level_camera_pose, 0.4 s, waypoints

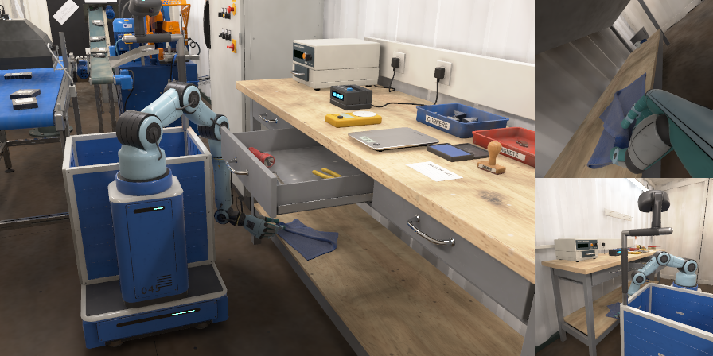R 55 1021 2074, 87 24 43, 42 7 -90, 23, tips 18 27 148, 18 85 149, 8 51 88, -11 48 78, -25 47 71. Camera 1301, 0 36 93, 100 0 0
R514755769587524543542507410023t500500500i500500500m500500500r500500500l500500500

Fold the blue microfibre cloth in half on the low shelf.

R509751765585528545546506411023
